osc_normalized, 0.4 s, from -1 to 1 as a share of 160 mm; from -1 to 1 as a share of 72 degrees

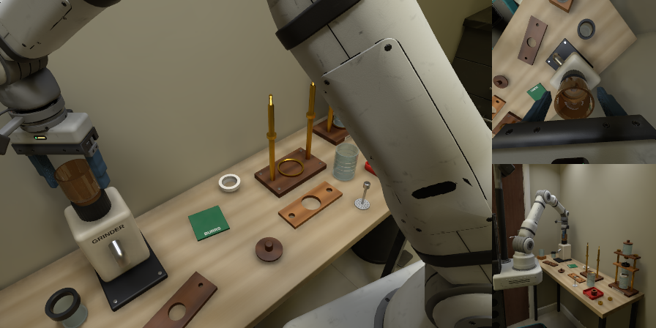R 473 416 251, 0 1 -100, 45 89 1, 80. Camera -11 274 608, 72 -24 -65, -37 -92 -7

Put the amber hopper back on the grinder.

[0.000, 0.000, 0.070, 0.000, 0.000, 0.000, -0.46]
